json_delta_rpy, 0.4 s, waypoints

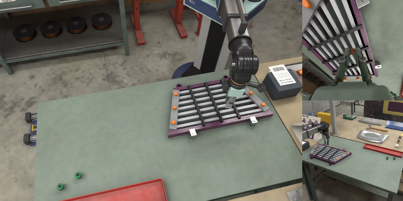R 522 439 92, 0 0 -100, 80 59 1, 15. Base. Camera 1166 628 965, -40 -40 -82, -70 71 -1

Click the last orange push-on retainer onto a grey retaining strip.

{"arm": {"position": {"x": -113.1, "y": -29.3, "z": -2.0}, "rotation": {"roll": 0.0, "pitch": 0.3, "yaw": 0.0}, "grip": 0.00}, "base": {"forward": -0.1, "left": 0.1, "turn_left": 0.0}}
